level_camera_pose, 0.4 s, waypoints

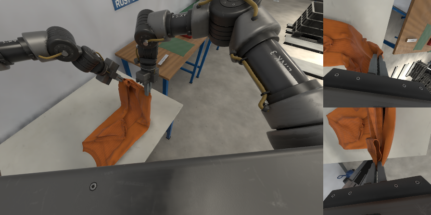R -71 450 370, -10 95 -29, 55 29 78, 5. L -229 451 469, 28 87 41, 50 -50 71, 3. Base. Head -5 58. Camera 733, 0 85 53, 100 0 0
R482612342490595471555529578005 L443613367528587541550450571003 B500500500 E500500

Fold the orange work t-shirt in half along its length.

R489612344489595471559530575002 L452613370529587541551450570002 B500500533
